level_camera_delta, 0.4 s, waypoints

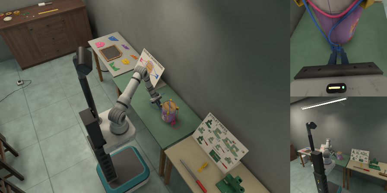R 127 1659 1299, 48 72 -51, -73 1 -68, 13. Base. Camera 1718, -1 76 66, 100 2 0

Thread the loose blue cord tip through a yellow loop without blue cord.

R503489567515457520517 B500500500
